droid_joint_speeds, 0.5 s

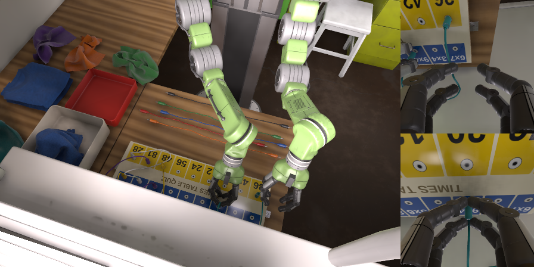R joints -35 31 20 52 135 91 98, 661 111 79, 52 0 -85, 1 100 0, 0, tips 18 -5 146, 18 7 146, -18 11 147, -18 -7 147. L joints 10 5 50 67 149 116 37, 645 264 163, 47 -5 -88, 11 99 0, 26, tips 18 21 147, 18 -21 146, -18 -21 147, -18 21 147. Torso joints 662. Base. Camera 911 99 942, -46 -13 -88, -30 95 2

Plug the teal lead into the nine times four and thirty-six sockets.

[-0.01, 0.02, -0.09, -0.05, 0.05, -0.15, 0.10, 1.00, 0.000, 0.000, 0.000, 0.000, 0.000, 0.000, 0.000, 0.000, 0.000, 0.000, 0.000, 0.000, 0.00, 0.02, -0.01, -0.01, 0.01, -0.01, 0.00, 0.79, 0.000, 0.000, 0.000, 0.000, 0.000, 0.000, 0.000, 0.000, 0.000, 0.000, 0.000, 0.000, 0.000, 0.000, 0.000, 0.000]
